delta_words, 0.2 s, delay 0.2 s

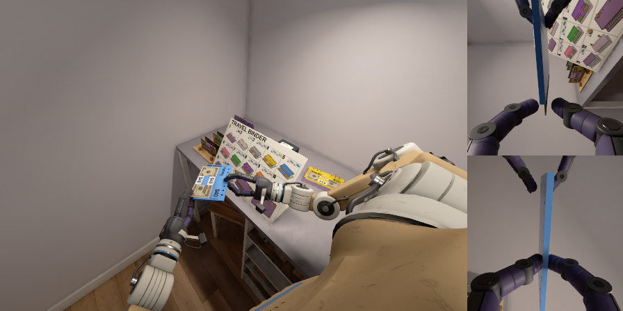R -20 441 401, -96 -1 28, 3 -100 7, 0, tips 0 -8 144, 0 7 146. L -132 443 339, 15 3 99, 4 100 -3, 13, tips 0 15 145, 0 -15 146. Base. Head -40 39. Camera 670, 0 63 77, 100 0 0

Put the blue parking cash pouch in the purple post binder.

R right 0t500528481i500458466 L right 18 up 1 near 6 tipnear 3 ccw 1 tipright 1 open 1t500500500i500500499 B500500500 E501500
